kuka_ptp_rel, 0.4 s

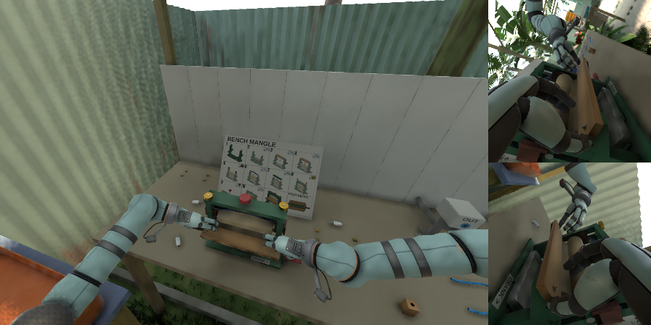R joints 63 69 -95 124 -23 -31 90, 432 -126 125, 54 19 -82, 35 84 42, 42, tips 13 12 105, 18 66 105, 3 66 106. L joints 40 27 -22 72 125 -88 -72, 515 79 125, 25 -51 -82, 34 84 -42, 42, tips 12 -11 105, 18 -66 105, 3 -66 105. Torso joints 333. Base. Camera 107 -7 644, 84 -7 -54, -8 -100 0

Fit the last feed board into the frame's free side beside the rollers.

R: PTP_REL {A1 -1.51, A2 2.42, A3 0.94, A4 1.13, A5 -2.10, A6 1.43, A7 0.36}
R: GRIP(25.2)
R: SET_thumb({thumb_x -0.2, thumb_y -1.4, thumb_z -0.1})
R: SET_index({index_x 0.0, index_y 3.8, index_z 0.2})
R: SET_middle({middle_x 0.0, middle_y 3.2, middle_z 0.4})
L: PTP_REL {A1 0.44, A2 0.87, A3 0.59, A4 -1.38, A5 1.59, A6 -1.47, A7 -0.60}
L: GRIP(25.5)
L: SET_thumb({thumb_x -0.2, thumb_y 2.4, thumb_z -0.3})
L: SET_index({index_x 0.0, index_y -2.9, index_z 0.0})
L: SET_middle({middle_x 0.0, middle_y -2.5, middle_z 0.0})
